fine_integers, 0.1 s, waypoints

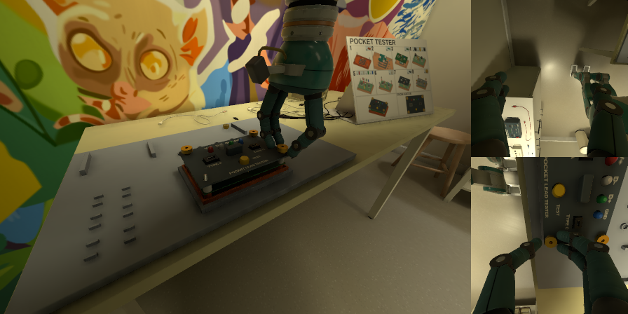R 354 -254 76, 4 0 -100, 100 4 4, 23, tips 0 -21 146, 12 19 146, -12 19 147. L 338 506 386, 0 0 -100, 0 -100 0, 126, tips 0 75 145, 12 -74 147, -12 -74 147. Base. Head -31 31. Camera 174 -47 206, 73 -44 -51, -52 -86 0
35376,-25397,7621,21561,22471,400,2292,0,-2066,14583,1152,1936,14637,-1151,1936,14687,33788,50599,38570,-31410,-13,21,12610,0,7514,14544,1152,-7409,14653,-1151,-7409,14653,0,0,0,-5442,5399

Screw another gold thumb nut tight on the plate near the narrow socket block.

35432,-25484,7592,18146,25366,487,1671,0,-1566,14583,1152,1535,14637,-1152,1436,14687,33767,50620,38630,-31412,-3,-6,12610,0,7514,14544,1152,-7409,14653,-1152,-7410,14652,-4,33,2,-5418,5398
